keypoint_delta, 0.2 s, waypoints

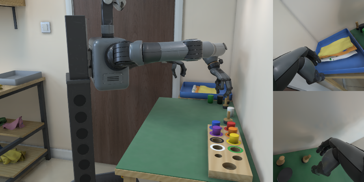R 464 367 1317, -1 100 -1, 44 0 -90, 45, tips 17 16 124, 26 78 125, 6 78 124, -13 40 67. L 290 344 1680, 16 99 4, -96 17 -22, 37, tips 17 -20 124, 26 -73 125, 6 -73 125, -15 -73 121. Base. Camera 1220, 0 26 97, 100 1 0

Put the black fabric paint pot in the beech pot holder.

R507500535499500504504500497t500500500i500500500m500500500r500500500 L500500500495500499504498501t500500500i500500500m500500500r500500500 B500500500
